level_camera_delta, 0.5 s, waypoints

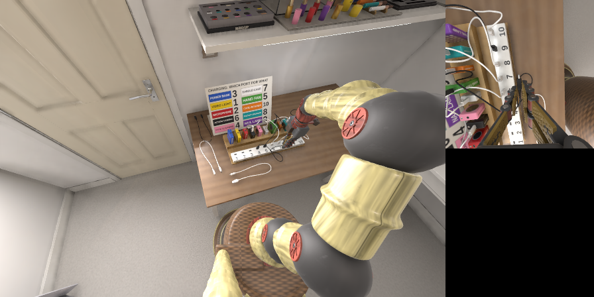R 347 687 436, 0 100 -1, 18 -1 -98, 9. Base. Camera 817, 0 86 51, 100 0 0

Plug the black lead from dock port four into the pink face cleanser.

R500500500500501500491 B481570499
